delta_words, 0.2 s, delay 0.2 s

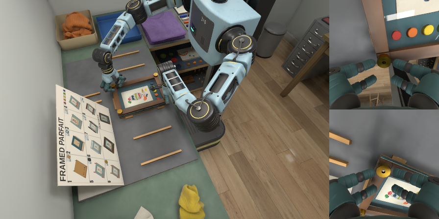R -281 803 660, 6 100 -6, 73 0 69, 29, tips 19 -23 109, 19 23 109, -19 22 109, -19 -22 109. L 24 803 588, 9 100 2, -16 0 99, 29, tips 19 23 109, 19 -23 109, -19 -23 109, -19 22 109. Base. Camera 1636, 0 84 54, 100 1 0

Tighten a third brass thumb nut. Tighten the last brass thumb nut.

R right 5 away 18 ccw 59 close 1t500500501i500500500m500500500r500501500 L left 13 down 1 away 15 ccw 60 open 1t500501500i500500500m500500500r500500500 B500500500
